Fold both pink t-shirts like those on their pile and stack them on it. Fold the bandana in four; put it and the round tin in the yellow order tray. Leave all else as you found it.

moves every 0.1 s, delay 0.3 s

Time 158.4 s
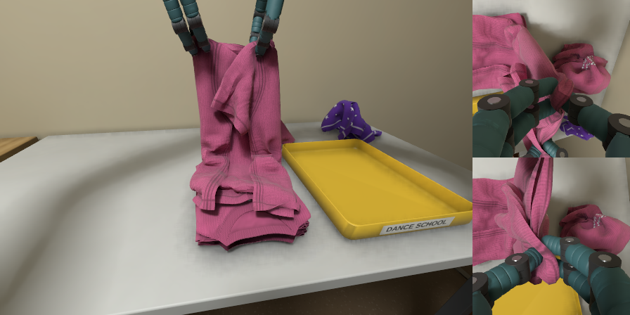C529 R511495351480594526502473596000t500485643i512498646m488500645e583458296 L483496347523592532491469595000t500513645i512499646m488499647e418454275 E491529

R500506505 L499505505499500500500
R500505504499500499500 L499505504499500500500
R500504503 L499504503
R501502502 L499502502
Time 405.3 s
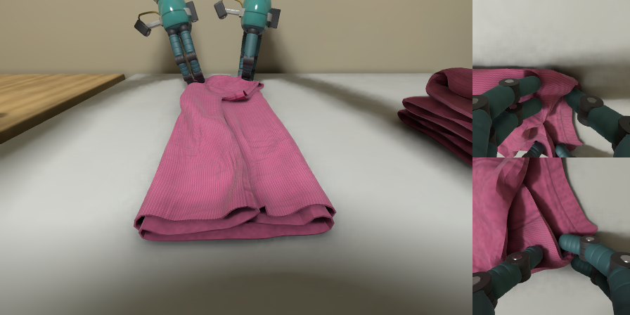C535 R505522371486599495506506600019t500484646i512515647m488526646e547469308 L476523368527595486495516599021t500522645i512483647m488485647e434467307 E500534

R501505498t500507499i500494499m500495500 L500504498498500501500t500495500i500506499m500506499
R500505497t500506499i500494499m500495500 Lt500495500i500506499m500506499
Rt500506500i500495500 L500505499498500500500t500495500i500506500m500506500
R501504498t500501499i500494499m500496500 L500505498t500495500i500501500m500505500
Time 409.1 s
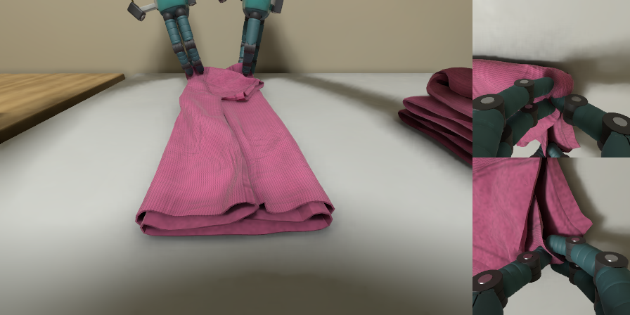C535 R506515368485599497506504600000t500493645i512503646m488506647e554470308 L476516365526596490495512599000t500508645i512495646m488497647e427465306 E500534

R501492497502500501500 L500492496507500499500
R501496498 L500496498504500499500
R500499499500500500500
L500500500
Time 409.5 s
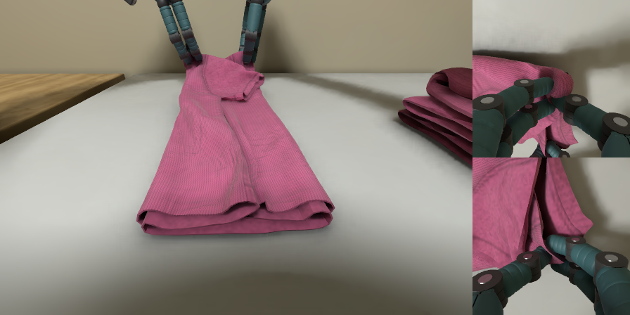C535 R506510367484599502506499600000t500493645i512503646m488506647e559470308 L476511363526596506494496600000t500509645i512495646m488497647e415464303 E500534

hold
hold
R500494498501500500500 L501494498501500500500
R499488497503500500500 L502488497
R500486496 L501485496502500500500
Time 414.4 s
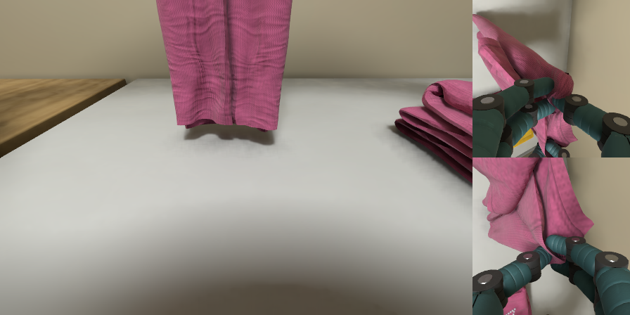C535 R510426316484585550516452586000t500493645i512503646m488506647e584413290 L481426316527583549504448585000t500509645i512495646m488497647e404419286 E500534

R500478499501500500500e499480491 L501478499e499476489
R500480499e499483491 L500481499e500479488
R500481501e498484490 L500481501e500480487
R500486503499500500500e498488490 L500485503499500500500e500482486
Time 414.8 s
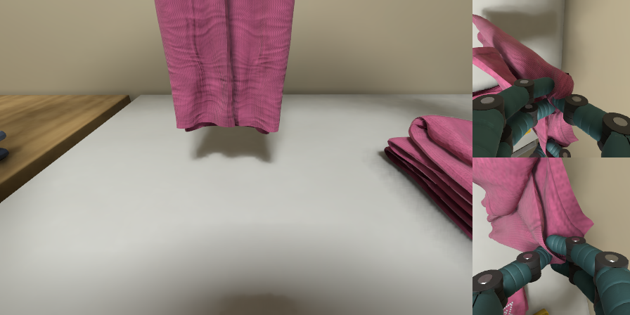C535 R510426314484584552517451585000t500493645i512503646m488506647e583416287 L481427314527582551504446584000t500509645i512495646m488497647e404421281 E500534

R500496506498500500500e498496491 L499496505498500500500e500489487
R500504506498500500500e498504497 L500504507498500500500
R500505504 L500505505
hold
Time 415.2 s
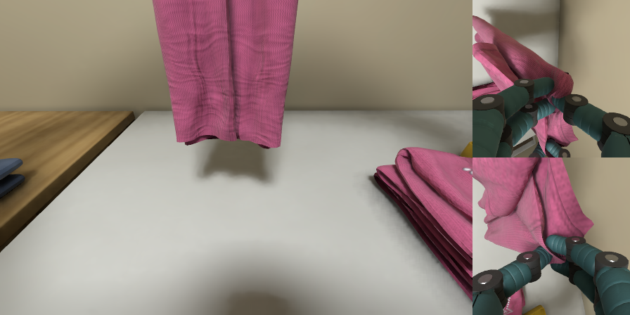C535 R510430313484584552516451585000t500493645i512503646m488506647e582422281 L481431313527582550505447585000t500509645i512495646m488497647e405424274 E500534

hold
hold
R500498498500500500500
E500496
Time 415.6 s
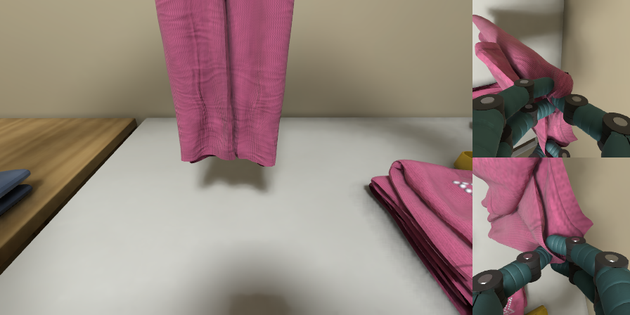C535 R510437315484585549516453587000t500493645i512503646m488506647e581428281 L481437315527584548505449586000t500509645i512495646m488497647e405429273 E500534

E500476
E500445
E500416
E500404
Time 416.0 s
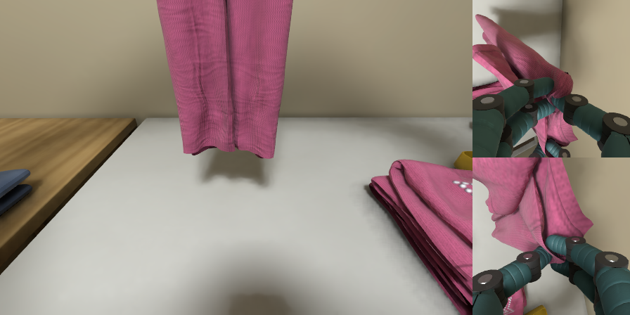C535 R510436315484585550516453587000t500493645i512503646m488506647e581427281 L481437314527583548505449586000t500509645i512495646m488497647e405428273 E500534

E500413
E500442
hold
hold
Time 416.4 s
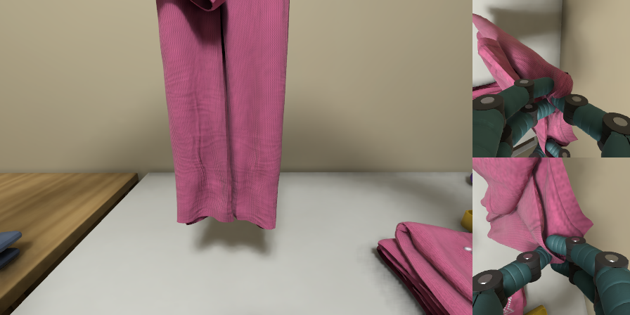C518 R510442312484585550517453586000t500493645i512503646m488506647e581434278 L481443312527583548505449586000t500509645i512495646m488497647e405435271 E500517

hold
hold
hold
hold
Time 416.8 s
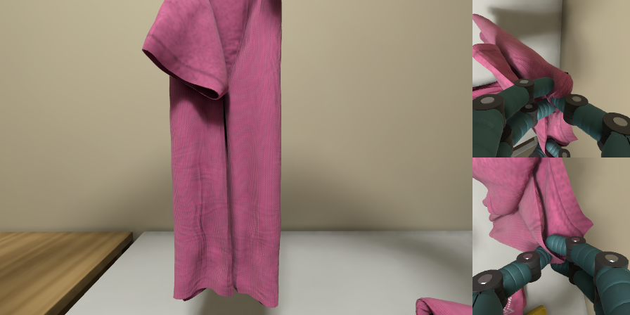C506 R510447312484585550517453586000t500493645i512503646m488506647e581438277 L481447312527583548505449586000t500509645i512495646m488497647e405439271 E500506

hold
hold
hold
hold
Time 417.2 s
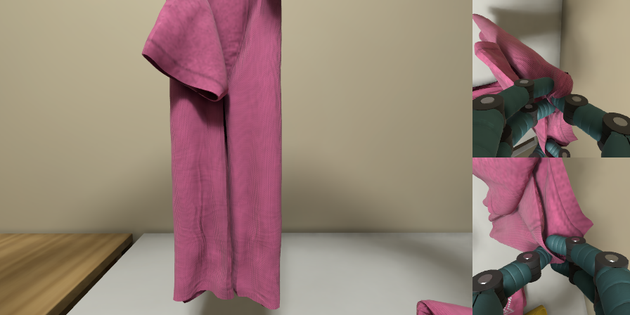C506 R510447312484585550517453586000t500493645i512503646m488506647e581438277 L481447312527583548505449586000t500509645i512495646m488497647e405439271 E500506

E500495
E500484
E500475
E500477
hold
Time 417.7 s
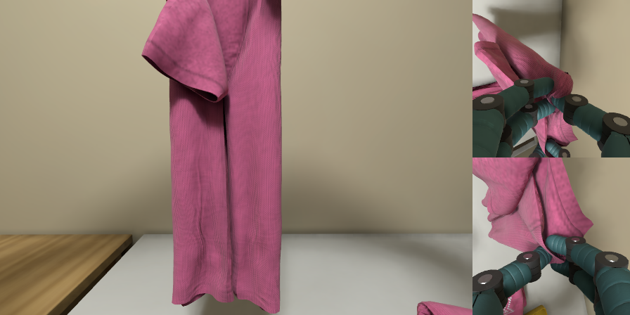C506 R510447312484585550517453586000t500493645i512503646m488506647e581438277 L481448312527583548505449586000t500509645i512495646m488497647e405439271 E500505

hold
hold
hold
hold
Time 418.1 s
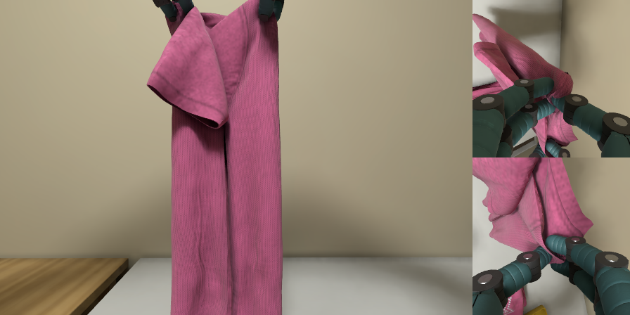C501 R510449312484585550517453586000t500493645i512503646m488506647e581440277 L481450312527583548505449586000t500509645i512495646m488497647e405441271 E500500

hold
E499501
E485515
E459541
E429571
E412588
E415585
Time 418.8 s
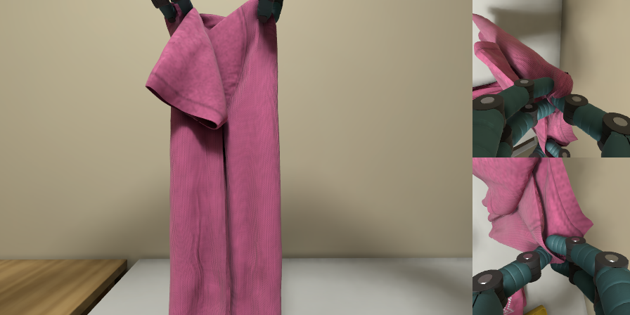C501 R509449312484585550516453587000t500493645i512503646m488506647e581440279 L480449312527583549504449586000t500509645i512495646m488497647e404441270 E499501

E441560
hold
hold
hold
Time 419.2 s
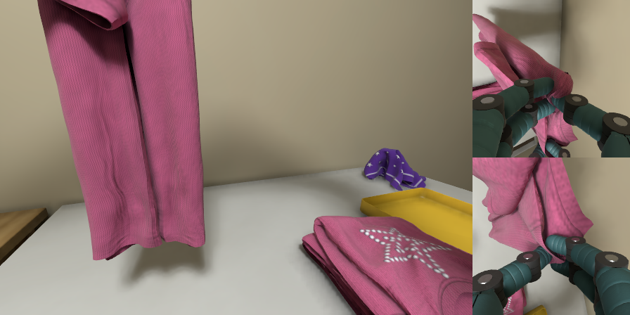C520 R481441311468585542487453587000t500493645i512503646m488506647e560433302 L454442301509583555476449582000t500509645i512495646m488497647e396434237 E481519

hold
hold
hold
hold
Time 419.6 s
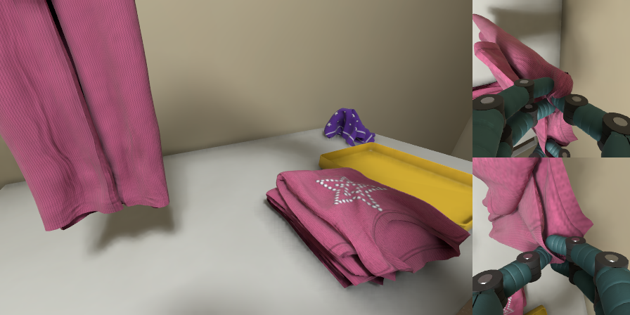C526 R472439309464585538477453585000t500493645i512503646m488506647e551430309 L446439296503583555467449579000t500509645i512495646m488497647e395431226 E474526

E513500
E537500
E560500
E566500
E551500
hold
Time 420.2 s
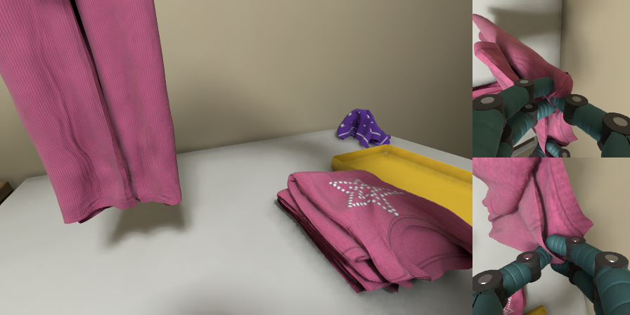C526 R479439311467585541485453587000t500493645i512503646m488506647e558430304 L452439301508583555474449582000t500509645i512495646m488497647e395431234 E479526

hold
hold
hold
hold
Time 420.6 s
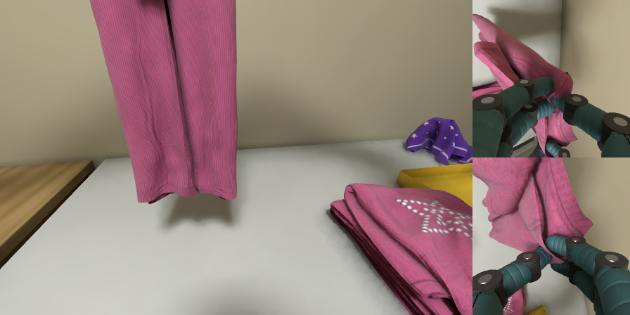C526 R496439314476585547503453588000t500493645i512503646m488506647e572430291 L468439309519583552491449585000t500509645i512495646m488497647e399431256 E491526

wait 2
B499498500
B497495500
B495490500
B492485500
B490480500
